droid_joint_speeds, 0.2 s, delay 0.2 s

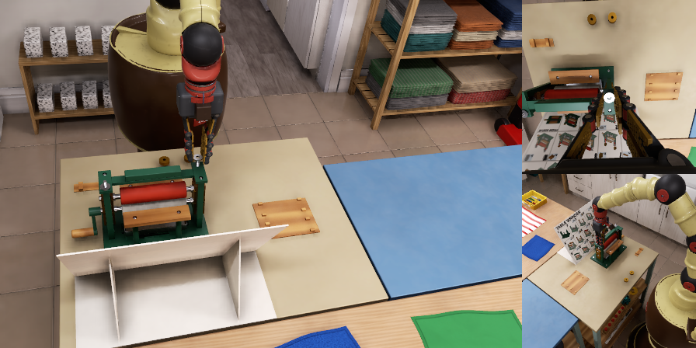R joints 26 12 28 88 0 52 -3, 548 -253 218, -1 0 -100, 39 92 0, 20. Torso joints 288. Base. Camera 1307 -782 1017, -53 51 -68, 62 78 11

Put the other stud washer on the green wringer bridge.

[0.00, 0.02, 0.02, 0.00, 0.00, -0.05, 0.00, 0.91, 0.000, 0.000, 0.000, 0.00]
